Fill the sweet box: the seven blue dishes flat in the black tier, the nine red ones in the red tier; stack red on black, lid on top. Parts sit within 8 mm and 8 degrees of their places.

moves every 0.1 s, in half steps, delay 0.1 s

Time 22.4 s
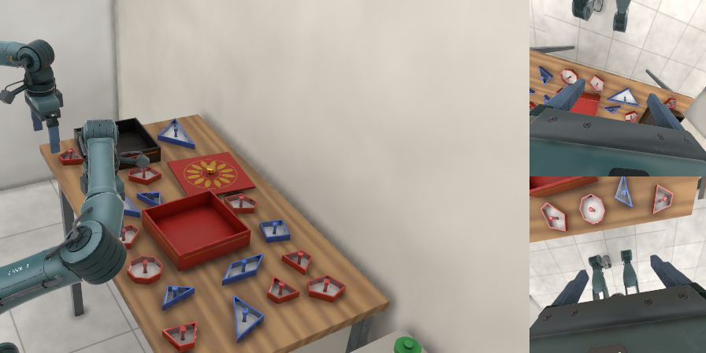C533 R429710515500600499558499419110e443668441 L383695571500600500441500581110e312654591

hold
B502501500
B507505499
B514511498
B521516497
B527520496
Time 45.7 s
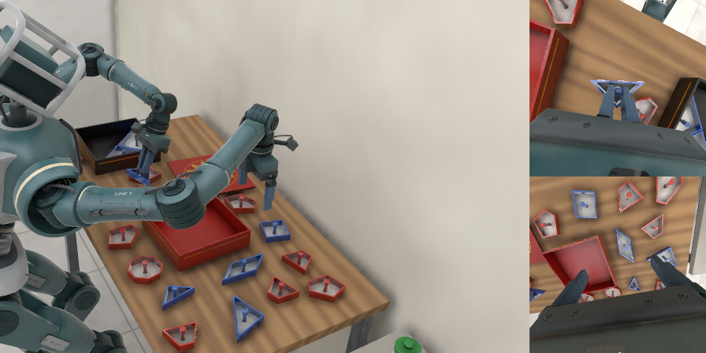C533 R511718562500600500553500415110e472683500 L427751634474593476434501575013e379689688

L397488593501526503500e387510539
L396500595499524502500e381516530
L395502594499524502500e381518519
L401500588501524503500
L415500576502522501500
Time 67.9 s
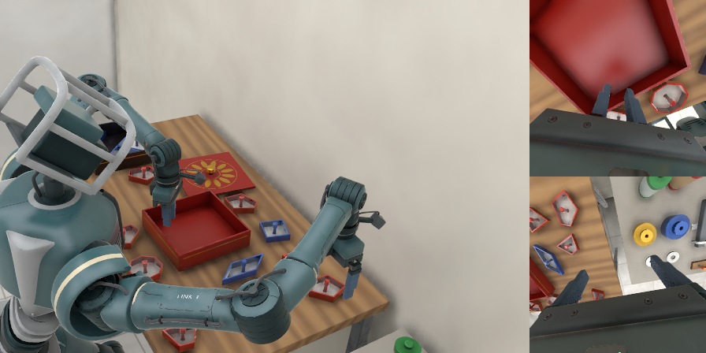C533 R553718490500600500553500415110e513682428 L458757574505600501480502402026e397687624

L533502357495504490500e621476445
L530502353495504490500e622478429
L527502355495502490500
L524502363495502490500
L517502397495502492500
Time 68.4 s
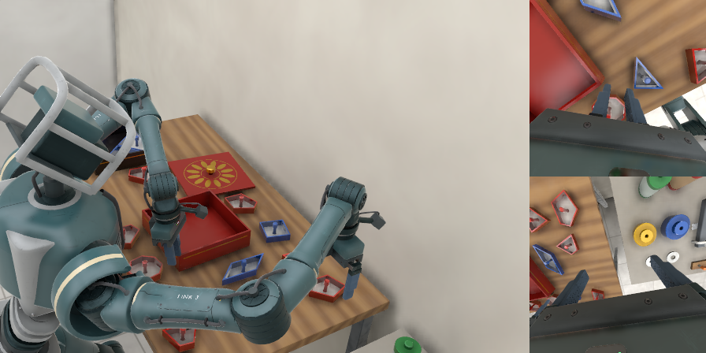C533 R553718490500600500553500415110e513682428 L465757536515599498477501403026e429680607

L511502431496502495500
L507508467
L502516489
L501520498
L500520500
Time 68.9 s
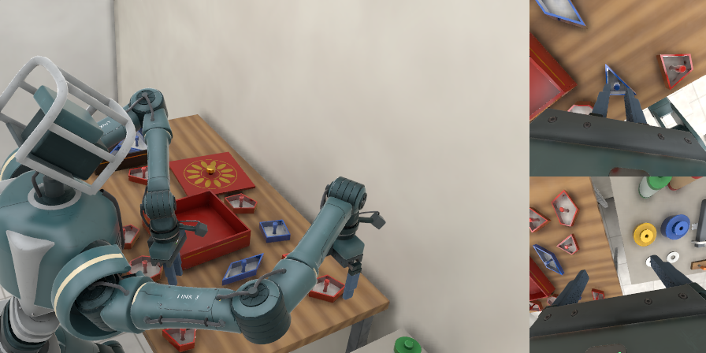C533 R553718490500600500553500415110e513682428 L467759524518598496476500403026e441681595

L500514500
hold
hold
hold
L499506502
L497514501
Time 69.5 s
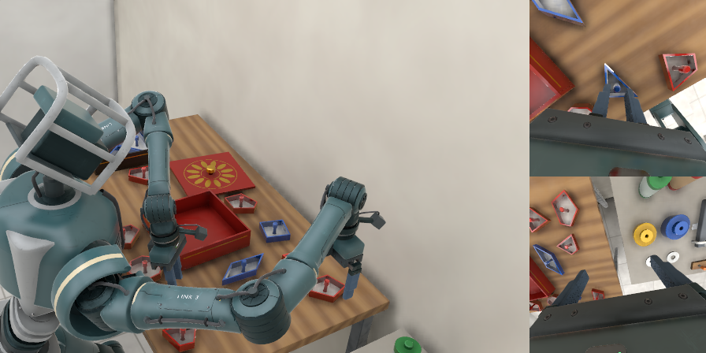C533 R553718490500600500553500415110e513682428 L467762524518598496476500403026e442682595

L497526501
L497536501500502500500
L497532501
L500518500
L500508500
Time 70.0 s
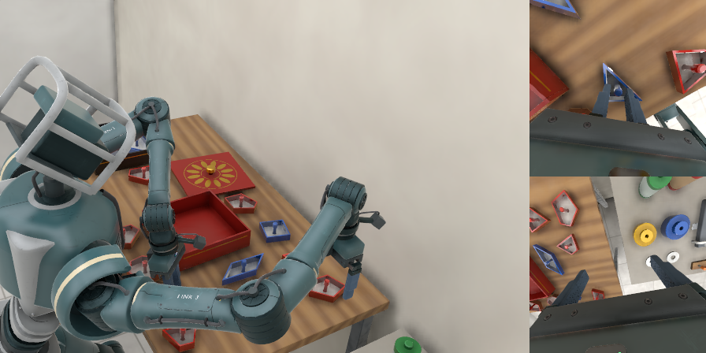C533 R553718490500600500553500415110e513682428 L466769524518598495475500403026e443686595

hold
hold
L500500500500500500474
hold
hold
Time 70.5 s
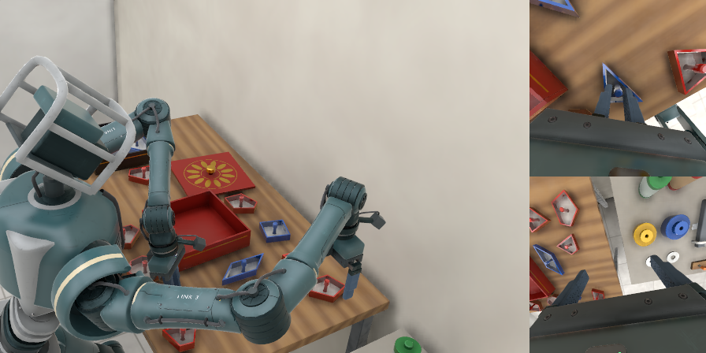C533 R553718490500600500553500415110e513682428 L467769524518598495475500403017e444687595

hold
hold
hold
L500486500e496484500
L500468504500498500500
L498436518500492500500
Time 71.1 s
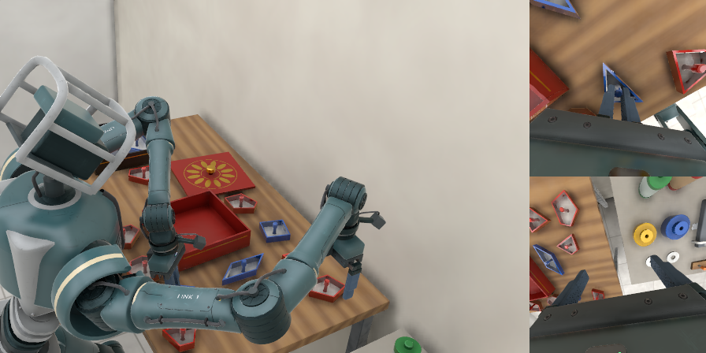C533 R553718490500600500553500415110e513682428 L467767524518598495475500403013e443686595

L497414541500484500500
L496418581500470500500
L492438616500456500500
L489466638500446500500e386492577
L488490644500442500500e385506568
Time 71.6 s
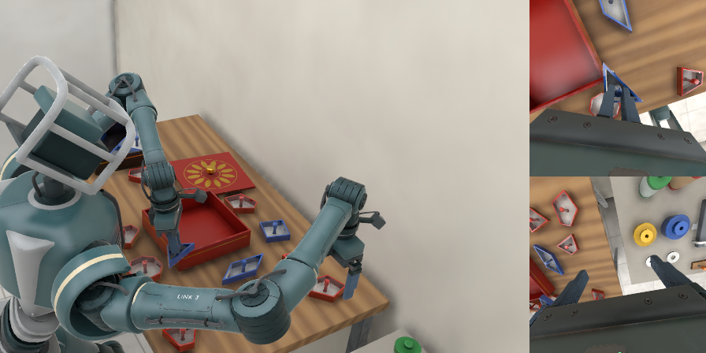C533 R553718490500600500553500415110e513682428 L465748545519598500502500400013e426677608

L485500645502442501500e388520559
L482502646502442501500e393524545
L480502646502440501500e397526534
L476502644502440501500e403528525
L471502641503440499500e408528517
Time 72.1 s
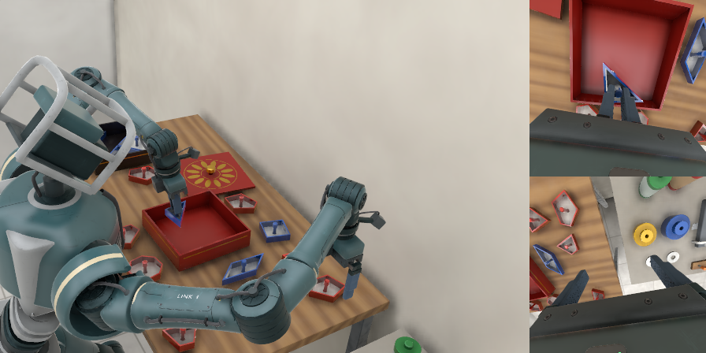C533 R553718490500600500553500415110e513682428 L461748584516598509554499416013e395681623

L465502639503440499500
L461502634502442501500
L457502634502440501500
L453502629502440501500
L447502623502442501500e453520496
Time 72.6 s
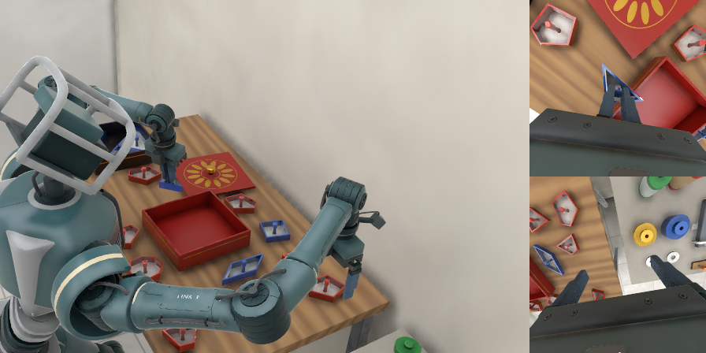C533 R553718490500600500553500415110e513682428 L450748620508598516590499457013e373690625

L441502621502440501500e458518495
L437500616502442501500e466516494
L433500616502442501500
L427500613502440501500
L424502608502442501500
